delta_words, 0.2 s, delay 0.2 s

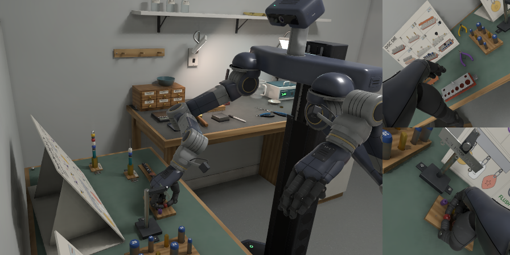R -56 610 843, 0 100 0, -84 0 -54, 3, tips 18 33 106, 18 58 107, 6 44 71, -10 40 63, -21 39 57. L 268 385 584, 0 100 0, 88 0 48, 96, tips 15 12 123, 21 -106 124, 4 -106 125, -13 -107 122, -28 -104 102. Base. Camera 617, 2 36 93, 100 -5 0

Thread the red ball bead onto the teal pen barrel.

R close 3t501504499i501496499m500500495r500500496l500501496 L right 0 tipaway 0 B500500500
